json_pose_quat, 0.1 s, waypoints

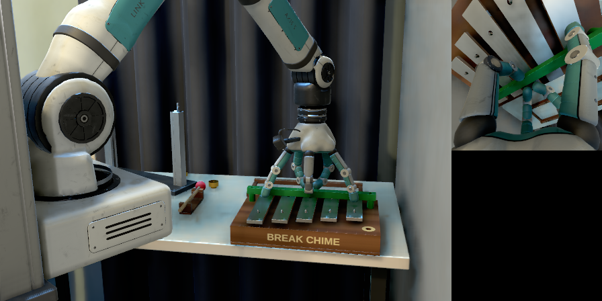R 596 -21 72, -5 -3 -100, 83 55 -6, 23, tips 0 -20 133, 91 -29 145, 10 16 133, -10 16 132, -90 -29 144. Base. Camera -286 -704 448, 66 71 -25, 73 -69 -2
{"arm": {"position": [0.596, -0.021, 0.072], "rotation": [0.014, -0.474, -0.880, 0.024], "gripper": 0.023, "thumb": [0.000, -0.020, 0.133], "index": [0.091, -0.029, 0.145], "middle": [0.010, 0.016, 0.133], "ring": [-0.010, 0.016, 0.132], "little": [-0.090, -0.029, 0.144]}, "base": [0.000, 0.000, 0.000]}

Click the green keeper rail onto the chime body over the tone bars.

{"arm": {"position": [0.596, -0.020, 0.099], "rotation": [0.013, -0.475, -0.880, 0.023], "index": [0.099, -0.032, 0.140], "middle": [0.011, 0.016, 0.133], "little": [-0.098, -0.032, 0.140]}}
